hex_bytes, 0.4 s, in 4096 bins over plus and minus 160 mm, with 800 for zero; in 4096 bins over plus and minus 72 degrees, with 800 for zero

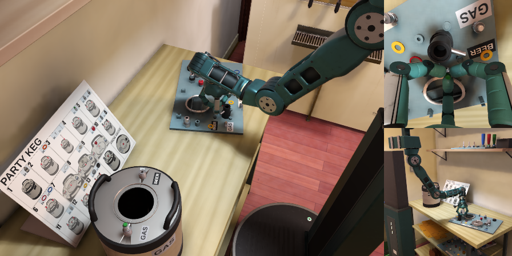R 90 868 905, 0 100 1, -85 0 -53, 8, tips 0 -12 135, 11 6 136, -11 6 136. Base. Camera 1705, 0 73 68, 100 0 0

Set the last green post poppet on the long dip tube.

832B736307FA8025BCFFF800800800800800800800800800800800800
